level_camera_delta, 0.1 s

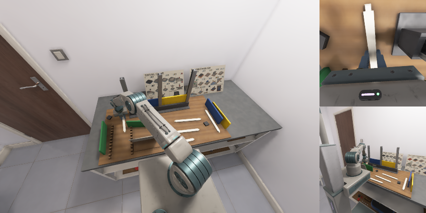R -341 828 569, 0 100 0, 96 0 29, 19. Base. Head -11 49. Camera 854, 0 76 65, 100 0 0

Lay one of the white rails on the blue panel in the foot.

R500490500500500500481 B500500500 E501500
